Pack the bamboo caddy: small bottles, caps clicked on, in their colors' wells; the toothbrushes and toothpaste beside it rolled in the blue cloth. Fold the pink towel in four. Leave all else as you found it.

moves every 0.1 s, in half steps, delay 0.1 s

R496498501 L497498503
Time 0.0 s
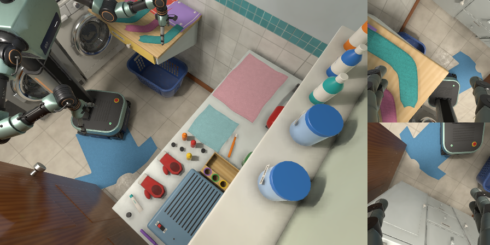C568 R379748355500600500513500599126t500425646i512574647m488574647e308699320 L472750497500600500487500401126t500575645i512426647m488426647e397717507

E500510
E500535
E499567
E499593
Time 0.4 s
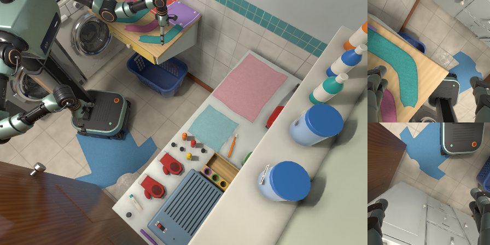C568 R379748355500600500513500599126t500425646i512574647m488574647e308699320 L472750497500600500487500401126t500575645i512426647m488426647e397717507

E499603
E499590
E499560
hold
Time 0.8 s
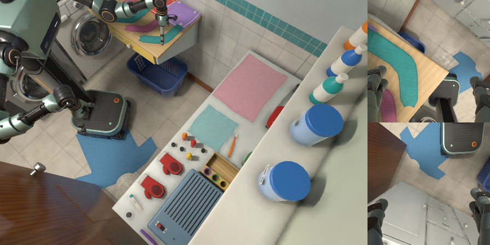C568 R379748355500600500513500599126t500425646i512574647m488574647e308699320 L472750497500600500487500401126t500575645i512426647m488426647e397717507

hold
hold
hold
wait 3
R496492501 L498492501
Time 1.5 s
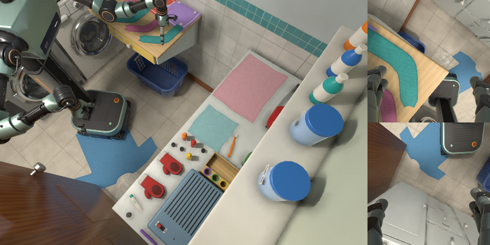C568 R379748355500600500513500599126t500425646i512574647m488574647e308699320 L472750497500600500487500401126t500575645i512426647m488426647e397717507

R496480501e501488502 L498482501e503480500
R496468501e500474503 L497470503e500466500
R496458501e500464503 L497458503e500456500
R496450501e500456500 L497450503e503452500
